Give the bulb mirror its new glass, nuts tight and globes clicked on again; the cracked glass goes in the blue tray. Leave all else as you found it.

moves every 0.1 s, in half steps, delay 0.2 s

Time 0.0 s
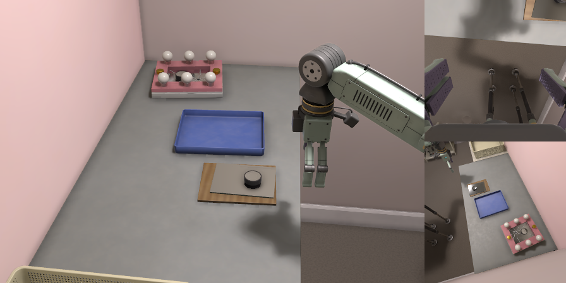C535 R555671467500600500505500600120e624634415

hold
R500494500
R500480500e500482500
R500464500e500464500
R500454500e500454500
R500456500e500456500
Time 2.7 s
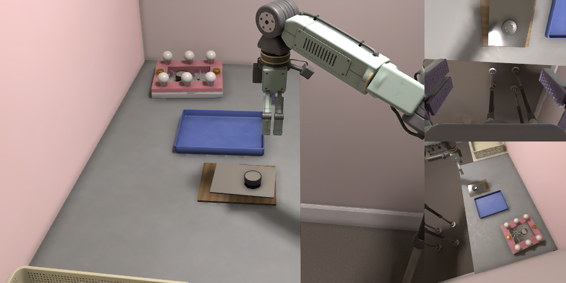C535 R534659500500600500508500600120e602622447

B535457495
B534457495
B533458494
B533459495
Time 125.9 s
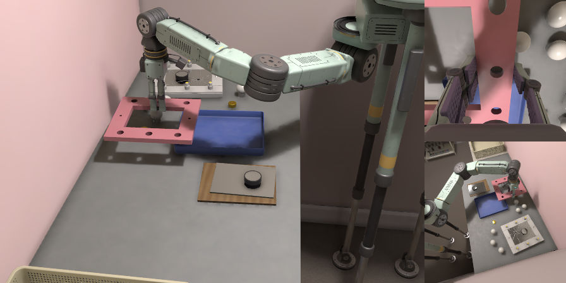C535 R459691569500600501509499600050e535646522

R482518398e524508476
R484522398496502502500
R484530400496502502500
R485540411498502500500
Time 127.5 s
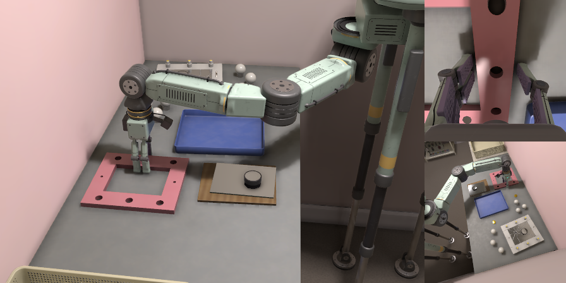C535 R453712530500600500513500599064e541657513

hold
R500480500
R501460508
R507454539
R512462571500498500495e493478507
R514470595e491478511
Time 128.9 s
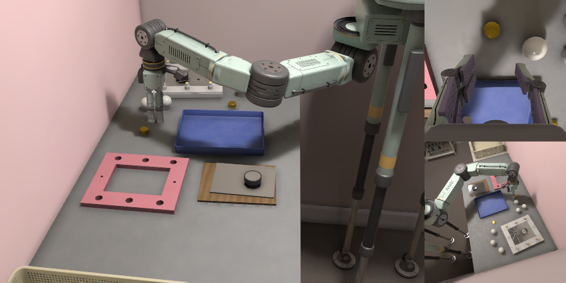C535 R460697576500600499508501600059e531649525

R515490610500498500500e466490553
R517494612500496500500e465492559
R517494610e467494562
R517494612502498500500e466494568
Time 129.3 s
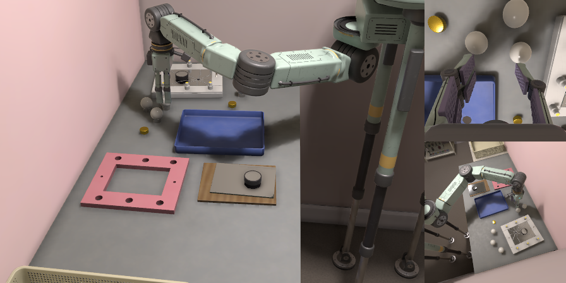C535 R463695600500600499506501600059e524646537

R515496610502496500500e468492574
R515500610e472494576
R517502612500498500500e473498582
R516506602500496500500e478502578
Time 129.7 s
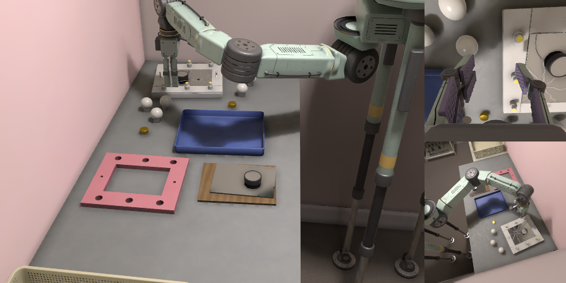C535 R467694624500600500503500600059e517645553

R515510591e482504573
R511516567502498500500e488508553
R507518543502498500500
R502512520
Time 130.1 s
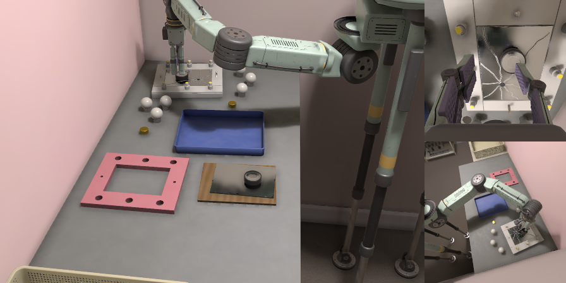C535 R470695646500600499501501600059e513645568

hold
hold
hold
R500524500
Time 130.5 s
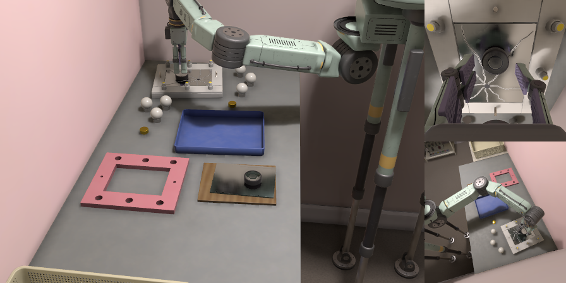C535 R471697649500600500500500600059e513646570

R502546500
R502542500
R500522500
R500508500
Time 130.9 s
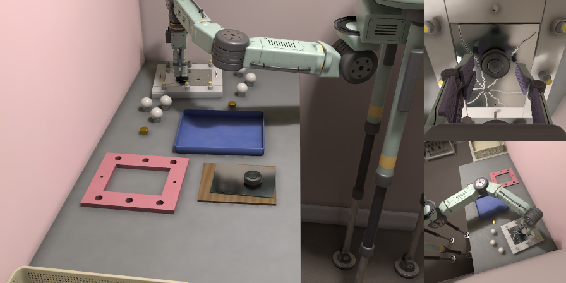C535 R471703649500600500500500600059e512650569

hold
R500500500500500500478
hold
hold
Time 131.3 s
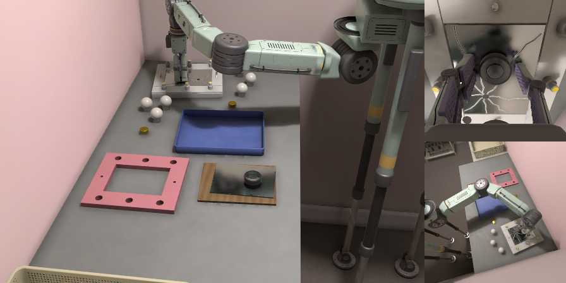C535 R471705649500600500500500600059e512651569

hold
hold
hold
hold
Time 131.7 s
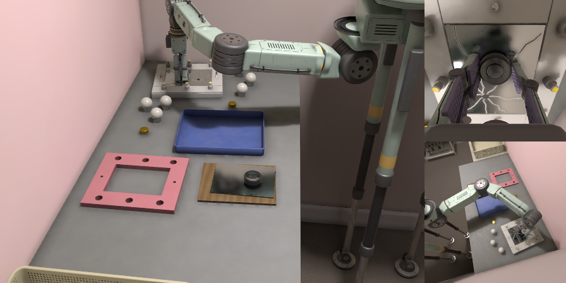C535 R471705649500600500500500600046e512651569

hold
hold
hold
R500482500
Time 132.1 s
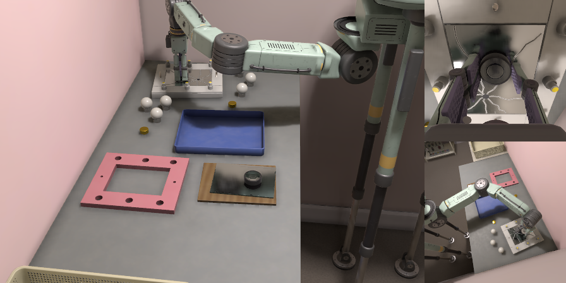C535 R471705649500600500500500600045e512651569

R502462496e504474498
R508446481
R513444461
R524462432
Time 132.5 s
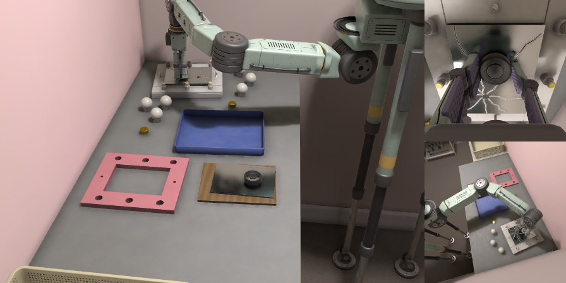C535 R471700649500600500500500600045e513647568

R531482410500502500500e526490408
R536492397e534492396
R536496397500502498500e538500403
R536498401500504498500e541506409
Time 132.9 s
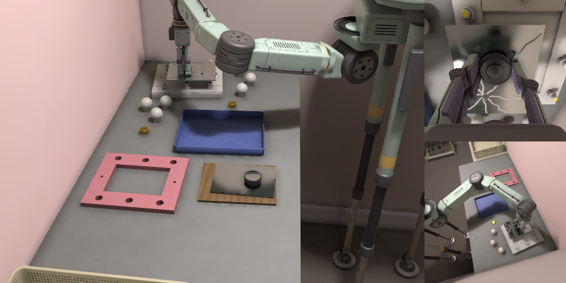C535 R477693633499600500501500600045e518644549

R536502397e550506408
R536502397498502498500e555506412
R536502397498502498500e559512416
R536504399e565514419
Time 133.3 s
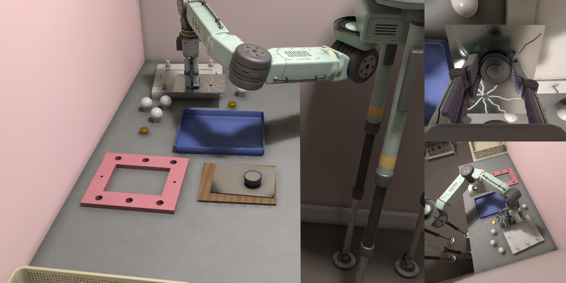C535 R484693614499600501503499600045e526645534

R536506399500502498500e570512423
R536508399500504498500e574514430
R534508402e575512438
R531510408
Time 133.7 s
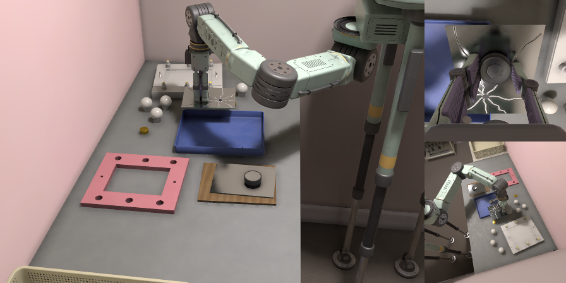C535 R493694589499600501505499600045e545648512

R529512420498502498500
R523514438
R515514461
R506510480500502500500
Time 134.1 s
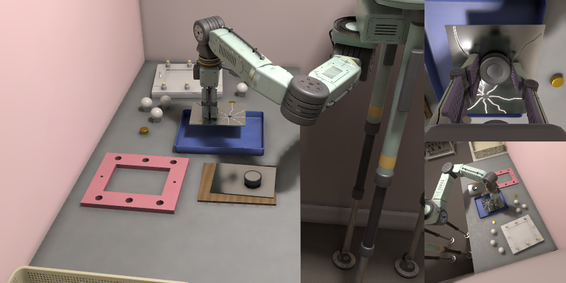C535 R499697570499600500506500600045e559652502

hold
hold
hold
R500518500
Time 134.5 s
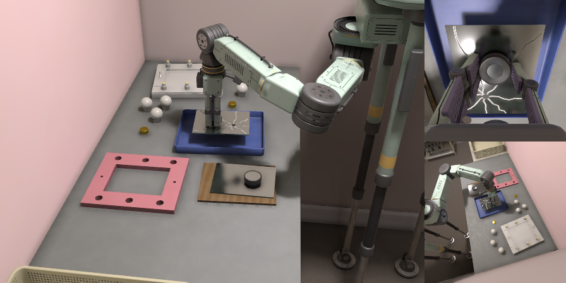C535 R500699566499600500507500600045e561654501

R500536500500498498500
R502544500e500516500
R500540500
R500528500
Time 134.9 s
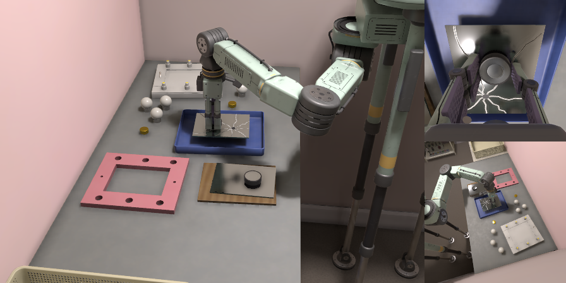C535 R500704566500600500506500600045e561657500

R500512500
R502504500
hold
R500500500
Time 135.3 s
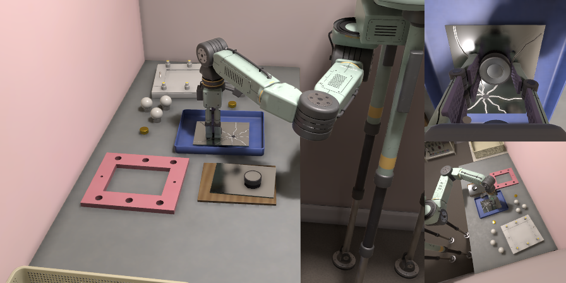C535 R500709566500600500506500600045e561659500

hold
R500502500500500500514
hold
hold
hold
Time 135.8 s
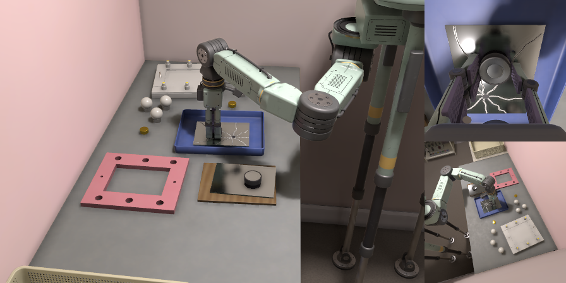C535 R501710566500600500506500600049e561659500

R500496500
R500482500
R500466496
R510456477
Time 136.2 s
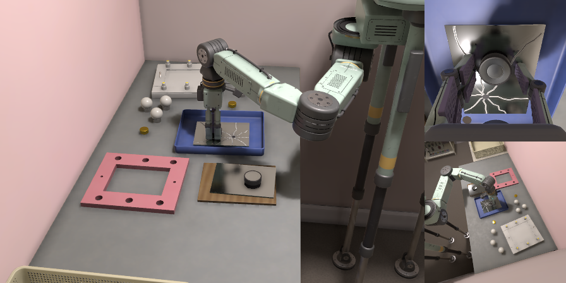C535 R501709566500600500506500600060e561658500

R522454454500502500500
R532464430e572468474
R539478415500504500500e595458472
R543488409e596478476
